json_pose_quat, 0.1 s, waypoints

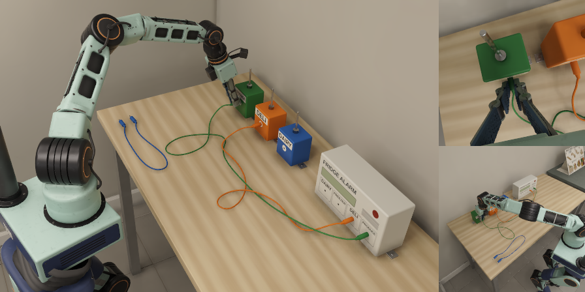R 706 177 63, 33 -7 -94, -21 -98 0, 12. Base. Camera -298 -935 1052, 51 60 -62, 77 -64 2
{"arm": {"position": [0.706, 0.177, 0.063], "rotation": [0.019, 0.980, -0.105, 0.168], "gripper": 0.012}, "base": [0.000, 0.000, 0.000]}

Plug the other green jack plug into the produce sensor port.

{"arm": {"position": [0.705, 0.178, 0.063], "rotation": [0.021, 0.980, -0.107, 0.169], "gripper": 0.027}}
